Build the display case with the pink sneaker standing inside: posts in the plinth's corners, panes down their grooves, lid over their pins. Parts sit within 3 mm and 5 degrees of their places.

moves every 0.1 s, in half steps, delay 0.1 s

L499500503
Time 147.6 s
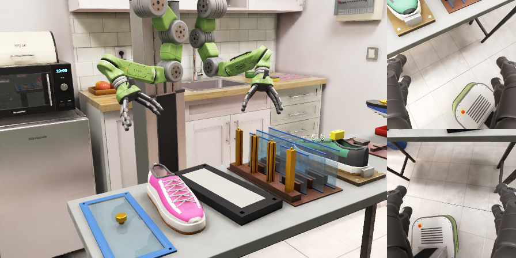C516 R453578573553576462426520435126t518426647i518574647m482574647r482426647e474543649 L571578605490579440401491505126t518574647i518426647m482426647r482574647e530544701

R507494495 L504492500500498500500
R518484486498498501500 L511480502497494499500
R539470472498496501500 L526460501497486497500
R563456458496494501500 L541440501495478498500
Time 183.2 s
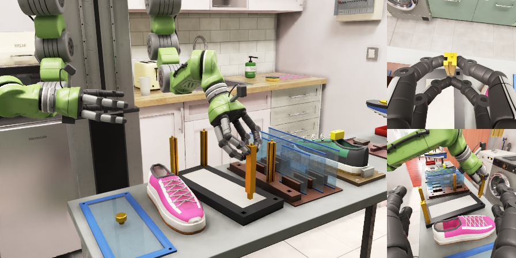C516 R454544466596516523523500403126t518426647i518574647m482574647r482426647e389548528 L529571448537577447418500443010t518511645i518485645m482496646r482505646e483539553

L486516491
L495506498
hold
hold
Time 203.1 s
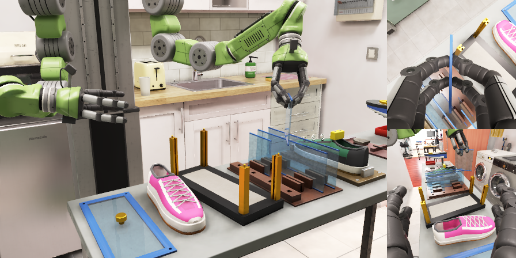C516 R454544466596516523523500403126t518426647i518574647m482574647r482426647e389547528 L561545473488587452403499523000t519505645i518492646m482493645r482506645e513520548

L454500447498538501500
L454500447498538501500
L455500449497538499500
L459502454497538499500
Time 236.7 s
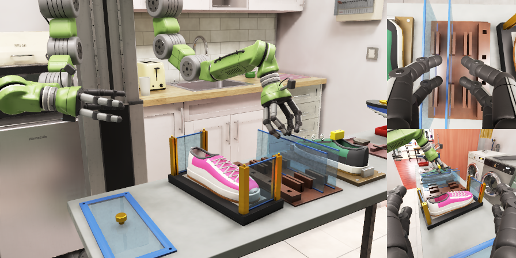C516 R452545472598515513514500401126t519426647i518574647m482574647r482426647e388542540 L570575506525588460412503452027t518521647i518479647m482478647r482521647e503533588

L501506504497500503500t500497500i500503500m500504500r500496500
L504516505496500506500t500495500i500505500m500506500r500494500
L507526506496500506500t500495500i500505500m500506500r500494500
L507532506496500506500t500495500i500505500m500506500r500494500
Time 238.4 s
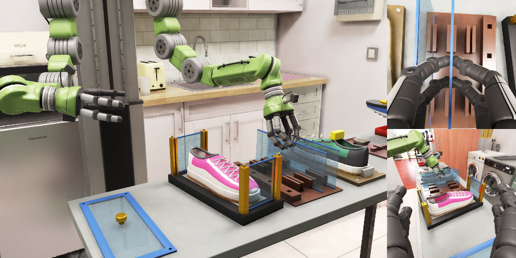C516 R452545472598515513514500401126t519426647i518574647m482574647r482426647e388542540 L571585507520588457412496452000t519506646i518493646m482493646r482506646e505536589

L496464500
L490450495
L474436489499498498500
Re501498497 L453428479e487492488
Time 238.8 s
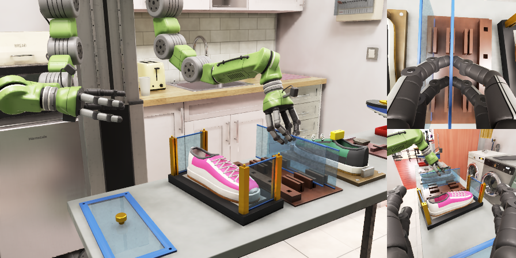C516 R452545472598515513514500401126t519426647i518574647m482574647r482426647e388542540 L571579506520588457412496452000t518506646i518493646m482492647r482505646e504534588

L438424473500496500500e479490485
L431420465500496500500e481484477
L427420462500496500500
L427422462500496500500
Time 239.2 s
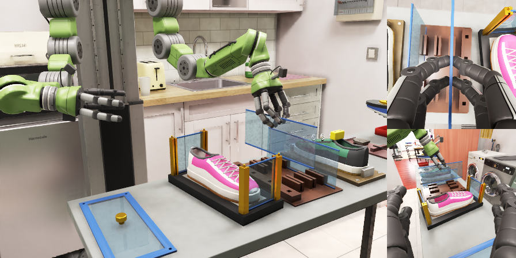C516 R452545472598515513514499401126t519426647i518574647m482574647r482426647e388541540 L559564501522588458414497450000t518506645i518493646m482493646r482505646e500532586

L425424462500496500500
L423430461499496498500
L418450459499496498500
L411470457500496500500
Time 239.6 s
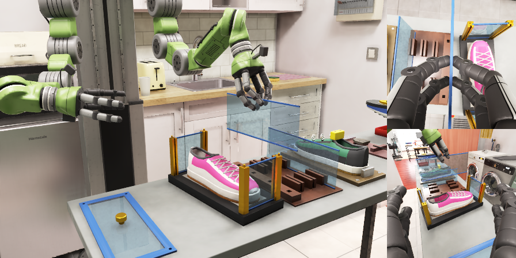C516 R452545472598515513514500401126t519426647i518574647m482574647r482426647e388541540 L543549493524588458415498447000t518506645i518493646m482493646r482505646e495527580

L404486451500496500500
L403496449500496500500
L404502451500496500500
L410502456499496498500
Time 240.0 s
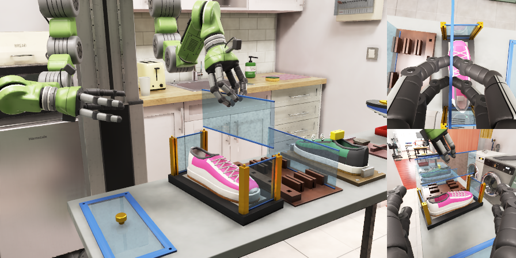C516 R452545472598515513514500401126t519426647i518574647m482574647r482426647e388541540 L524545482526588459417499444000t518506645i518493646m482493646r482505646e487524575

L424502465499496498500
L441502474
Re501498497 L464502484498498501500e485502482
L480502493
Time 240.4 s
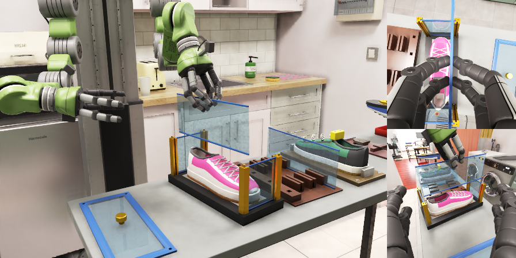C516 R451545471598515513514500401126t519426647i518574647m482574647r482426647e388541540 L507546474528587460419500442000t518506645i518493646m482493646r482505646e480522570

hold
L499498503500500500500
L501498504
hold
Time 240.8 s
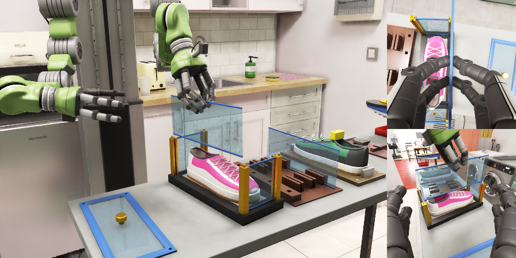C516 R452545472598515513514500401126t519426647i518574647m482574647r482426647e388541540 L505547473528587460419499441000t518506645i518493646m482493646r482505646e479522569

hold
hold
L503504501
L503510501
L503510501
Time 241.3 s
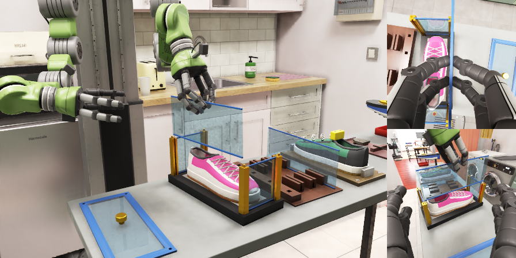C516 R451545472598515513514500401126t519426647i518574647m482574647r482426647e388541540 L505547472528587460419499441000t518506645i518493646m482493646r482505646e479522569

L501508504
L500508504
L498510505
L500510504
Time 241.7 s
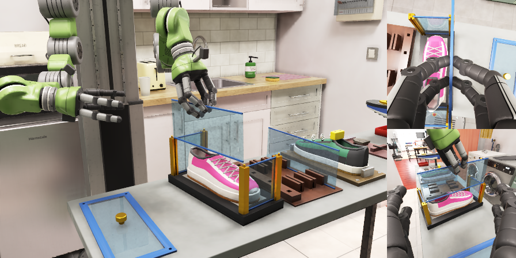C516 R452545472598515513514500401126t519426647i518574647m482574647r482426647e388541540 L505550472528587460419499441000t518506645i518493646m482493646r482505646e479523569

L500508504
L501508504
L501510502
hold
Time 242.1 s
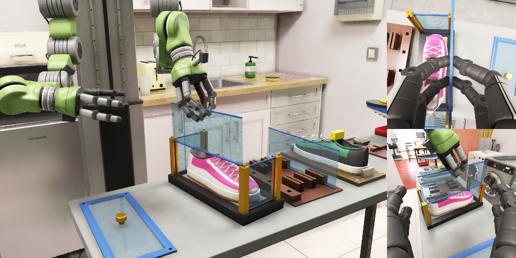C516 R452545472598515513514500401126t519426647i518574647m482574647r482426647e388541540 L505552472528587460419500441000t518506645i518493646m482493646r482505646e479524570

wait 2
L500498504
hold
L501502504
L504510500501500502500
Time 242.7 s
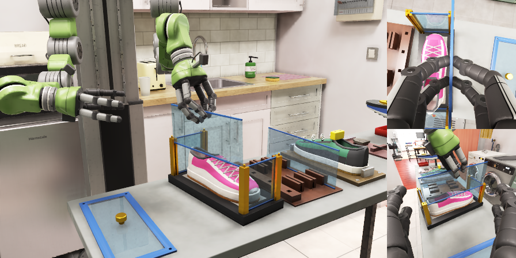C516 R452545472598515513514500401126t519426647i518574647m482574647r482426647e388541540 L505553472528587460419499441000t518506645i518493646m482493646r482505646e479525570

L504526500503500503500
L504538500503500503500
L503554503
L501564504499500503500
